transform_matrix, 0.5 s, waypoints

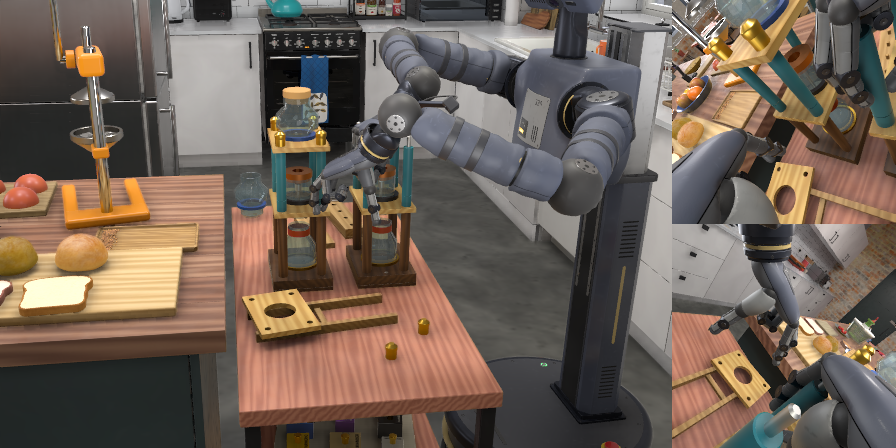R 538 200 233, 24 13 -96, 83 49 27, 12, tips 15 35 123, 24 60 126, 6 62 125, -10 43 56, -22 42 51. L 606 318 205, 1 0 -100, -76 65 0, 96, tips 15 12 123, 24 -104 125, 6 -106 126, -10 -40 66, -22 -39 60. Base. Camera 865 1621 699, -17 -92 -36, -98 18 0
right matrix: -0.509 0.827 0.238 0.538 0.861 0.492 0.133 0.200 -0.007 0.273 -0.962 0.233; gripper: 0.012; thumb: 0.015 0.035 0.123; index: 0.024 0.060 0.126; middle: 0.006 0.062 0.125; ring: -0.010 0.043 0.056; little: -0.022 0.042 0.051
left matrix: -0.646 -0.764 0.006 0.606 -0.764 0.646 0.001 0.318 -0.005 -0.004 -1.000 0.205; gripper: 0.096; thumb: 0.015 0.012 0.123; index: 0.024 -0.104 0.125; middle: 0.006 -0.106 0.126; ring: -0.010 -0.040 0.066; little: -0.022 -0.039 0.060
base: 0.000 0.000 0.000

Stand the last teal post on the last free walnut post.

right matrix: -0.508 0.832 0.223 0.538 0.861 0.495 0.115 0.199 -0.015 0.251 -0.968 0.239; gripper: 0.017; thumb: 0.015 0.031 0.124; index: 0.024 0.063 0.126; middle: 0.006 0.065 0.125; ring: -0.010 0.043 0.055
left matrix: -0.486 -0.874 -0.004 0.633 -0.873 0.485 -0.045 0.324 0.041 -0.019 -0.999 0.171; gripper: 0.067; thumb: 0.015 -0.009 0.125; index: 0.024 -0.087 0.125; middle: 0.006 -0.087 0.125; little: -0.021 -0.039 0.060
